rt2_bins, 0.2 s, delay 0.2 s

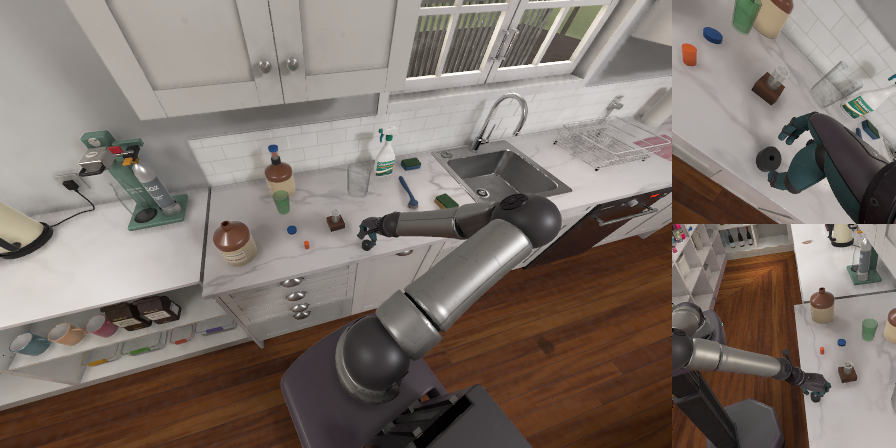R 442 -296 58, 0 0 -100, 99 -16 0, 50, tips 15 14 125, 24 79 125, 6 80 125, -10 40 66, -21 39 60. Base. Camera 8 112 834, 56 -33 -76, -51 -86 0

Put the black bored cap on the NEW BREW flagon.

0 128 128 120 128 128 128 140 128 126 128 128 128 128 128 128 128 128 128 129 128 128 128 128 128 128
